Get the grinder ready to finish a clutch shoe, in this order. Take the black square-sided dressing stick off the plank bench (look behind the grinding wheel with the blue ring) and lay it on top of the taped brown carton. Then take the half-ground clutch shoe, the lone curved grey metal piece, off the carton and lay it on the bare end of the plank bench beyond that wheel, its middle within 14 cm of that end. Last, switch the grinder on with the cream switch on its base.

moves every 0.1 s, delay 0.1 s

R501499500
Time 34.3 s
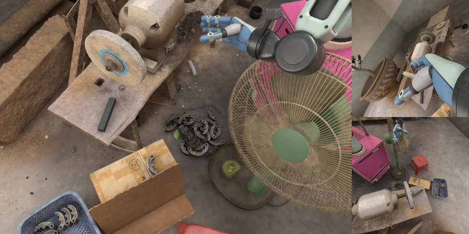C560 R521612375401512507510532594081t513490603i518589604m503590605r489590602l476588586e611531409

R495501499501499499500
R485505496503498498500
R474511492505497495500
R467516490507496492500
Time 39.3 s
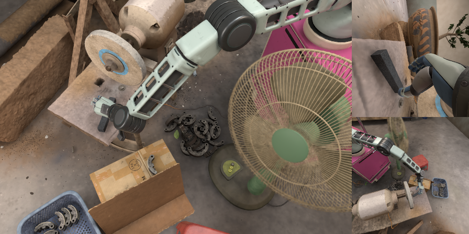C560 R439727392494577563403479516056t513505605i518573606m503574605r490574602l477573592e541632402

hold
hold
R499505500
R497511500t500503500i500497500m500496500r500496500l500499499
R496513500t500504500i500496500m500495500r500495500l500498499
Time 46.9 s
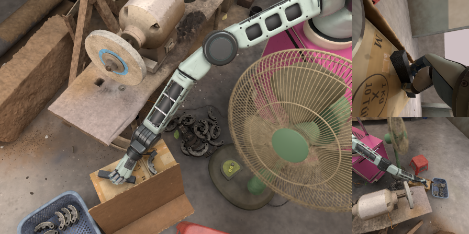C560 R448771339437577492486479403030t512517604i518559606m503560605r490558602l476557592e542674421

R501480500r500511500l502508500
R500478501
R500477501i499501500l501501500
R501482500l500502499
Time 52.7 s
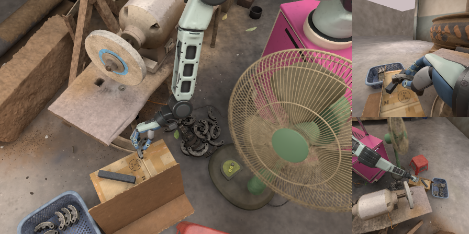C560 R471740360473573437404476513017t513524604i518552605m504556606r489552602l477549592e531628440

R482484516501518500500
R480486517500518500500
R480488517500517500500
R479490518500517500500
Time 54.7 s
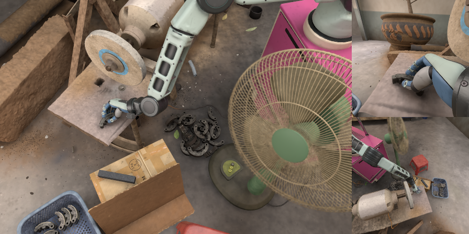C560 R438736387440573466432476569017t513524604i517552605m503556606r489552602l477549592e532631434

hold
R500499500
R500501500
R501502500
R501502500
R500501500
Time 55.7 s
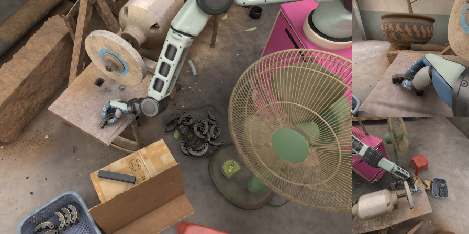C560 R438737387440573466432476569017t513524604i517552605m503556606r489552602l477549592e532631434

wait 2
Rt500514496i500493498m500493498
Rt500506498i500497499m500497499r500499500
Rt500499500i500501500m500501500r500501500
Rt500498500i500502500m500502500r500502500l500502500
Rt500497500i500504500m500503500r500503500l500504500
Rt500498500i500503500r500503500
Rl500502500
Ri500503500m500499500r500503500l500507500
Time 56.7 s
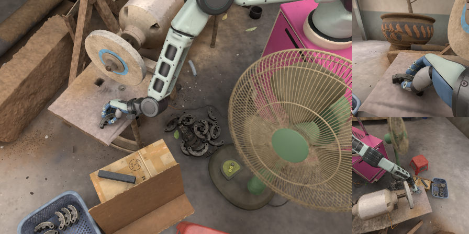C560 R438737387440573466432476569023t513521604i518555605m503559606r489555602l477552592e532631434

Rt500499500i500504500m500501499r500504500l500509500
R500494500t500491500i500512500m500509499r500510500l500513500
R501487500r500510500l500510500
R504481500r500508500l500507500
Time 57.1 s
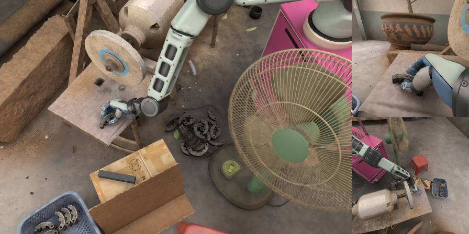C560 R438737387440573466432476569029t513519604i518560605m503561605r489560602l477561592e532631434

R510479501l500505500
R524483504500502501500l500503500
R539489508500505501500
R546496512501508501500
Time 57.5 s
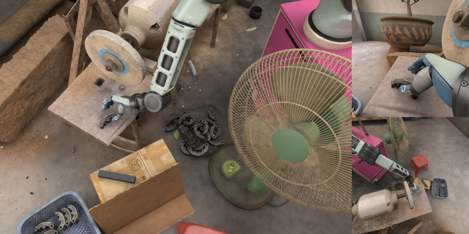C560 R444729388439572467433475570043t513512604i518567605m503568605r489568602l477570592e532622436

R547501517501511501500e501492503
R545504520501514502500e500499503
R542504522501516502500e499503501
R539504522501516502500
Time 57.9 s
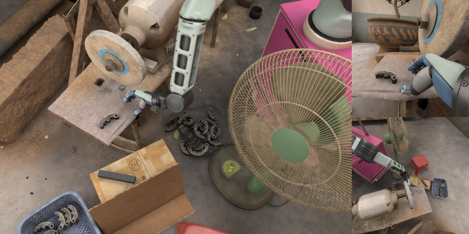C560 R464729396433571478445473579044t513511604i518568605m503568605r489568602l477570592e533617437

R536503524501516503500
R534503525501517503500
R532502526501518502500
R530501527501518502500e498509508
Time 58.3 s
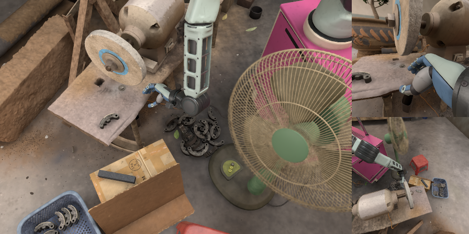C560 R480731407428569496467471590044t513511604i518568605m503568605r489568602l477570592e533618438

R530500528501517503500e498510511
R529499529501517503500e498509513
R527498531501517502500e499506513
R526498533501517502500e500497504
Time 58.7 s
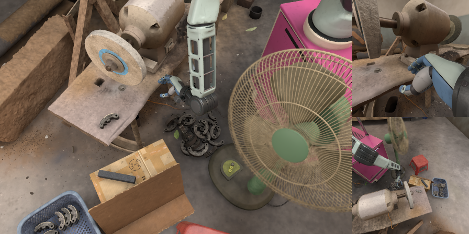C560 R492731421427566516493469595044t513511604i518568605m503568605r489568602l477570592e532622442

R526497535501516502500e501491496
R525495538501515502500e502487496
R524493541501515502500
R522493541501513502500
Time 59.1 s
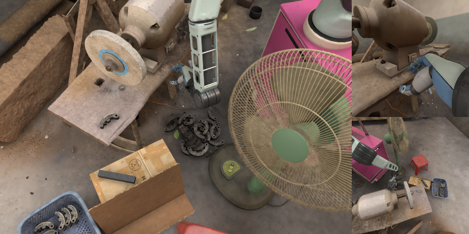C560 R504730437431563534517468593044t513511604i518568605m503568605r489568602l477570592e532618443

R518493540501509501500
R511494533500505501500
R505496526
R502497515
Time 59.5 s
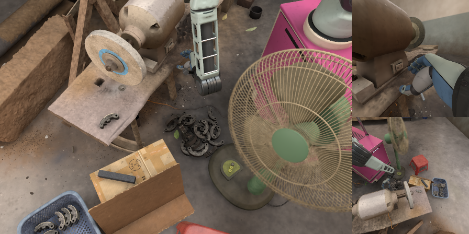C560 R511728454435562544531468590044t513511604i518568605m503568605r489568602l477570592e532615452

R501498505
hold
hold
hold
Rt508504501i500506500m500502501
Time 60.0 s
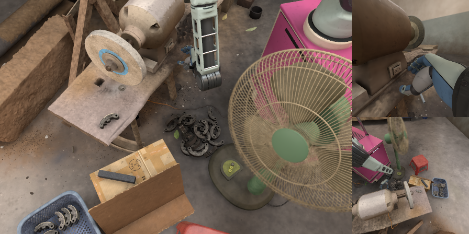C560 R511728458435562544531468590044t513511604i518568605m503568605r489568602l477570592e533614454

R500499500t530519497i501520498m500511501r500507500l500502500
Rt544538485i504541486m500535498r499520500l497507498
Rt537554470i504543479m501550487r497538492l493521491
Rt509559461i503529482m501544484r497541484l491527485
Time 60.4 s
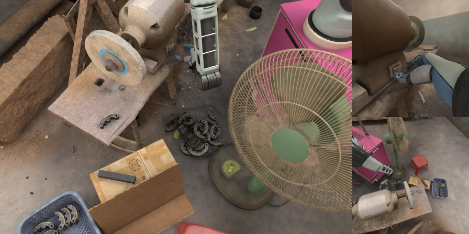C560 R511728458435562544531468590046t550534599i520596600m503590606r489581603l475574591e533614454

Rt489544469m501525485l493523484
Rt489523483i501506494r499514490l497510491
Rt493506497i501502499m500501498r499507494l499504496
Rt497495507i502496504m500469516r500489508l500497502
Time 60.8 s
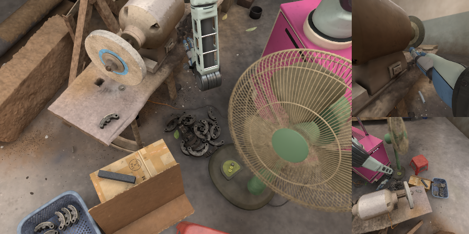C560 R511728458435562544531468590023t550585563i522618584m504624590r486617587l468599576e533614454

Rt491488513i502484514m500424506r503443513l503473513
Rt484484514i502479515m501413470r506415486l511439502
Rt481486509m501440452r505429457l513436473
Ri501491505r503468450l507458460
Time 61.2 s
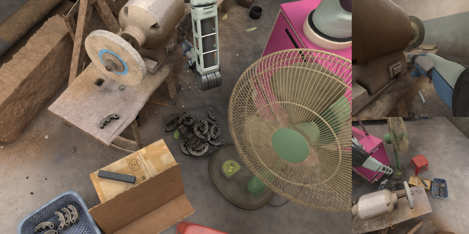C560 R511728458435562544531468590000t538573577i524602597m504540584r490546591l477557586e533614454

Ri500493503l504489467
Rt498498501m500500494l503500489
Rt500498500m500501495r500500497l501501496
R498503501e499505503
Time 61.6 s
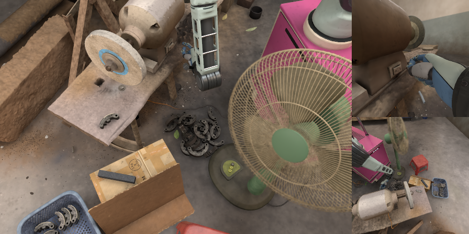C560 R511728458435562544531468590000t528567579i524593601m505533556r491532550l481531548e533614454

R495508503t500499500e499510504
R492513505
R490517506
R488517507
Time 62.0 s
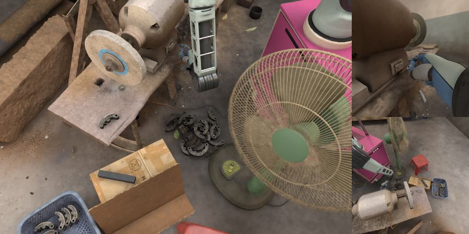C560 R508732460435562544531468590000t528566579i524592602m505534553r492531549l481531546e532617455

R487514508
R489509507
R490504506
R491501505
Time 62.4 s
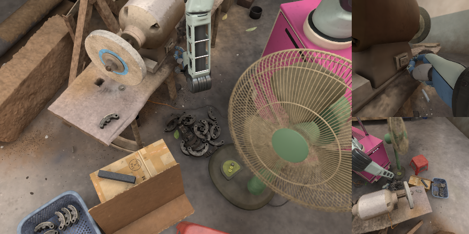C560 R503738463435561544531468590000t528566579i524592602m505534553r492531549l481531546e531623456

R492500505
R492499504
R493499504
R495499503
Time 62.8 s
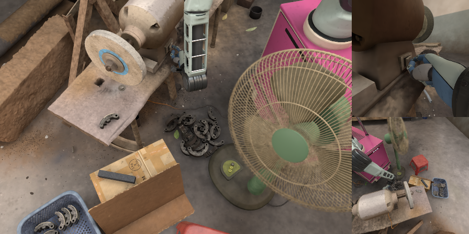C560 R499738465435561545531468589000t528566579i522594601m505534553r492531549l481531546e531623457

Ri502498501
hold
hold
R506497498i504496502e500499503
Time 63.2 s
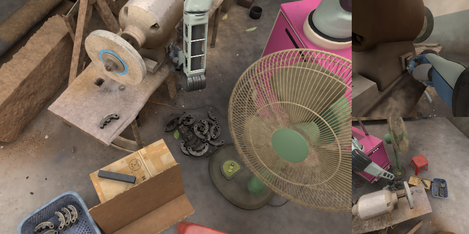C560 R499738465435561545532468589000t528566579i520595600m505534553r492531549l481531546e531624457

R515494493i505496502
R524489488
R530485483i501500500
R532479482i499500500
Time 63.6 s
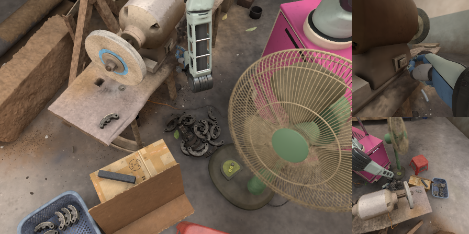C560 R506736461435562544531468590000t528566579i525592602m505534553r492531549l481531546e532622456

R533474482
R530471484e504474480
R526472487e505472477
R519476490
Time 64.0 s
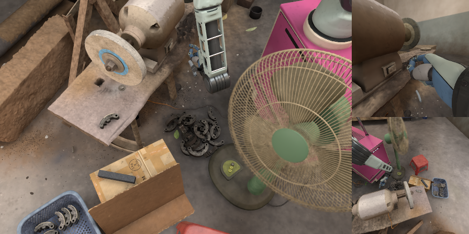C560 R520725454435562544531468590000t528566579i524592602m505534553r492531549l481531546e533613450

R513482493
R507489496
hold
hold
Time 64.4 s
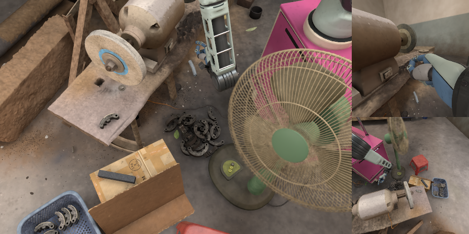C560 R525718452435562544531468590000t528566579i524592602m505534553r492531549l481531546e535605446

hold
R500499500
hold
R500500500
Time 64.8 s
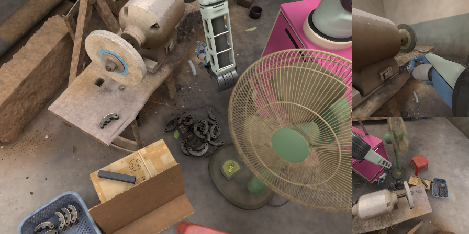C560 R525718452435562544531468590000t528566579i524592602m505534553r492531549l481531546e535605446

hold
hold
hold
hold
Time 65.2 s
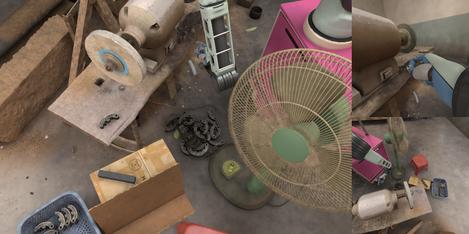C560 R525719452435562544531468590000t528566579i524592602m505534553r492531549l481531546e534605446

Rt499492509i499500500m500499506r500500502
Rt497475521i497499501m500503527r500497513l501497506
Rt492444526i495495502m499523545r499513543l501500526
Rt488439518i495497502m498550544r498541551l498523543
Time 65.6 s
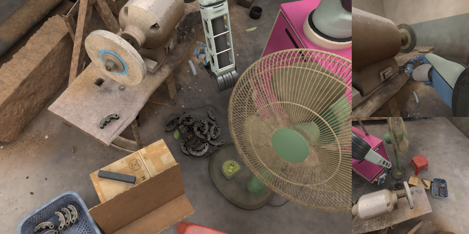C560 R525719452435562544531468590000t526553593i522592603m505532569r492529557l482529549e534605446

Rt488448505r498557538l493555534
Rm500531508r499549513l494553516
Rt496485496m500515500l498533499
Rt498493498m500510500r500510498l501513496
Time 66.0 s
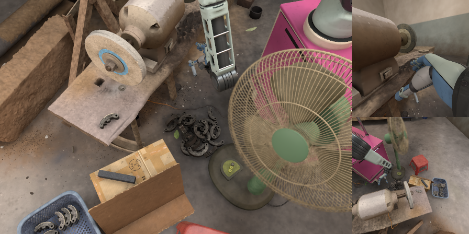C560 R525719452435562544531468590078t514494605i518589604m503581606r490584603l476578590e534605446

Rr500504499l501505498
Rl500504498
Rl500503498
hold
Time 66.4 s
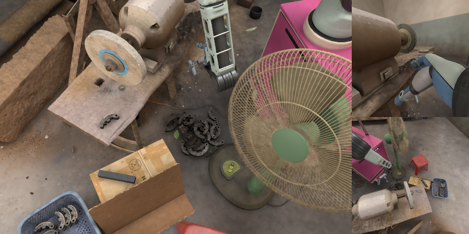C560 R525719452435562544531468590081t513489603i518589604m503589606r490590602l477586587e534605446

hold
hold
hold
hold
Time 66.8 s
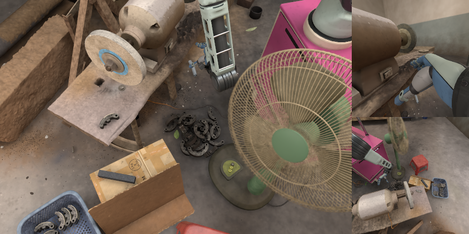C560 R525719452435562544531468590081t513489603i518589604m503589606r490590602l477585587e534605446

hold
hold
hold
hold
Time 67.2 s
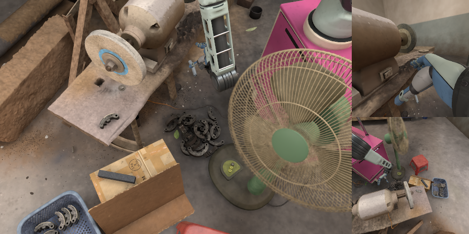C560 R525719452435562544531468590081t513489603i518589604m503589606r490590602l477585587e534605446

hold
hold
hold
hold
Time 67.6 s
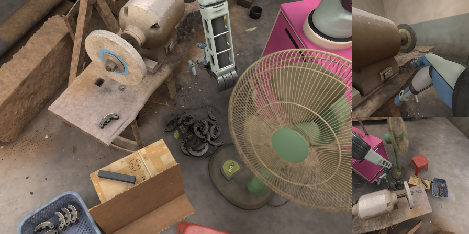C560 R525719452435562544531468590081t513489603i518589604m503589606r490590602l477585587e534605446

hold
hold
hold
hold
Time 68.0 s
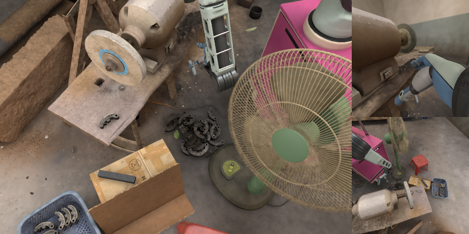C560 R525719452435562544531468590081t513489603i518589604m503589606r490590602l477585587e534605446

hold
hold
hold
hold
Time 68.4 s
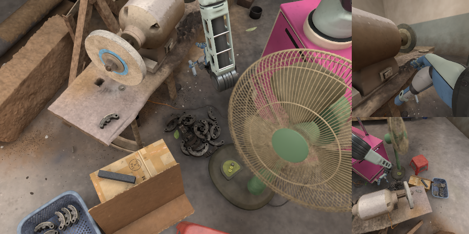C560 R525719452435562544531468590081t513489603i518589604m503589606r490590602l477585587e534605446

done
